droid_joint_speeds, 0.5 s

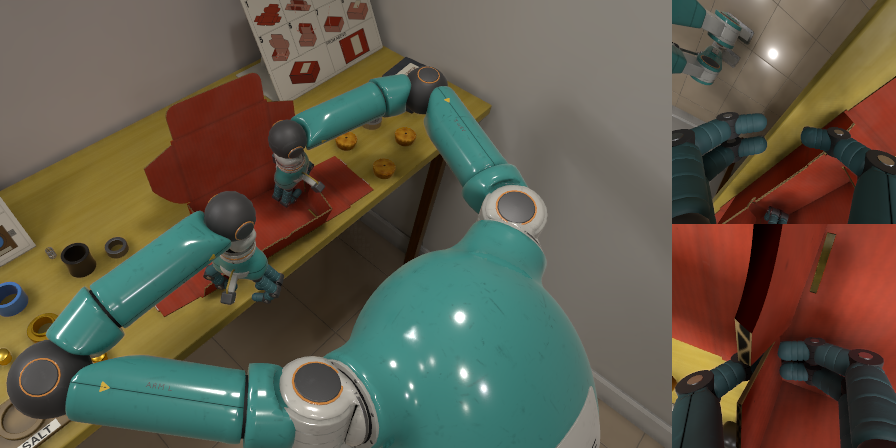R joints 120 53 -83 104 -96 95 156, 530 -125 5, 19 -25 -95, -16 95 -28, 0, tips 0 -13 130, 12 2 125, -12 3 129. L joints 110 74 -53 137 -72 95 126, 355 148 78, 6 -6 -100, 81 58 1, 29, tips 0 23 129, 12 -23 130, -12 -23 130. Torso joints 364. Base. Camera -80 407 883, 42 -47 -78, -70 -71 5

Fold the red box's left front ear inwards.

[0.00, 0.00, 0.00, 0.00, 0.00, 0.00, 0.00, 1.00, 0.000, 0.000, 0.000, 0.000, 0.000, 0.000, 0.000, 0.000, 0.000, -0.19, -0.12, -0.14, -0.25, -0.34, -0.06, -0.23, 0.77, 0.000, 0.000, 0.000, 0.000, 0.000, 0.000, 0.000, 0.000, 0.000, 0.000, 0.000, 0.000, 0.000]
